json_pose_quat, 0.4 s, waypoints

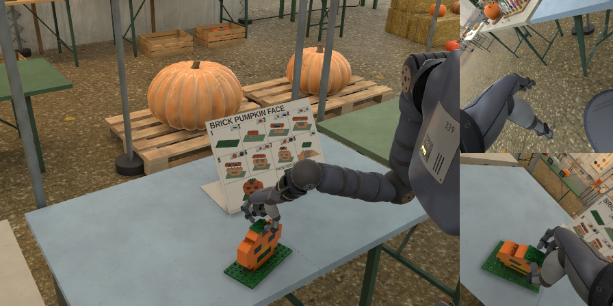R 427 -212 923, 4 4 -100, 78 -62 1, 20, tips 17 22 107, 17 70 107, 6 45 62, -10 43 56, -22 41 51. L 186 249 865, -6 -2 -100, -100 -6 6, 96, tips 15 12 123, 21 -106 124, 4 -106 125, -13 -107 122, -28 -104 102. Base. Camera 490 768 1676, 2 -88 -48, -100 -3 2
{"right": {"position": [0.427, -0.212, 0.923], "rotation": [0.007, -0.901, -0.433, -0.027], "gripper": 0.020, "thumb": [0.017, 0.022, 0.107], "index": [0.017, 0.070, 0.107], "middle": [0.006, 0.045, 0.062], "ring": [-0.010, 0.043, 0.056], "little": [-0.022, 0.041, 0.051]}, "left": {"position": [0.186, 0.249, 0.865], "rotation": [0.028, 0.729, -0.683, -0.016], "gripper": 0.096, "thumb": [0.015, 0.012, 0.123], "index": [0.021, -0.106, 0.124], "middle": [0.004, -0.106, 0.125], "ring": [-0.013, -0.107, 0.122], "little": [-0.028, -0.104, 0.102]}, "base": [0.000, 0.000, 0.000]}

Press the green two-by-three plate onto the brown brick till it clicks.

{"right": {"position": [0.427, -0.212, 0.953], "gripper": 0.025, "thumb": [0.016, 0.019, 0.106], "index": [0.016, 0.075, 0.108], "middle": [0.006, 0.043, 0.073], "ring": [-0.010, 0.040, 0.065], "little": [-0.021, 0.040, 0.058]}, "left": {"position": [0.185, 0.249, 0.865]}}
